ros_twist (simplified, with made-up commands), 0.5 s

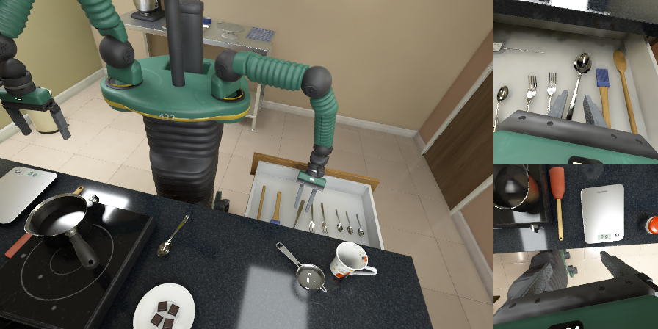R 335 -342 356, 0 0 -100, 0 -100 0, 110. L 299 548 66, 53 -18 -83, -32 -95 0, 37. Base. Camera 934 259 881, -72 4 -69, -4 99 11

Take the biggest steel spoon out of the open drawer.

right_twist: {linear: {x: 0.000, y: 0.000, z: 0.000}, angular: {x: 0.00, y: 0.00, z: 0.00}}
right_gripper: {position: 0.110}
left_twist: {linear: {x: 0.015, y: -0.002, z: -0.078}, angular: {x: -0.01, y: 0.01, z: -0.04}}
left_gripper: {position: 0.037}
cmd_vel: {linear: {x: 0.000, y: 0.000}, angular: {z: 0.000}}
